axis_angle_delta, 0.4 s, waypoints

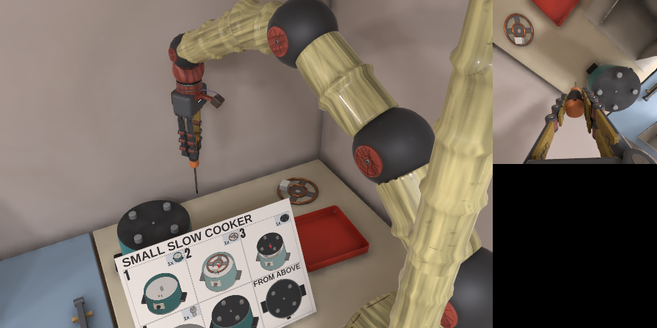R 788 113 293, 6 3 -100, -60 80 -1, 31. Base. Camera -181 456 976, 71 -37 -59, -48 -87 -4

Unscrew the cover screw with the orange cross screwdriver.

position: -5.0 11.5 5.6; rotation: -0.02 0.06 -1.00 28.2; gripper: 2.2
base: 0.0 0.0 0.0
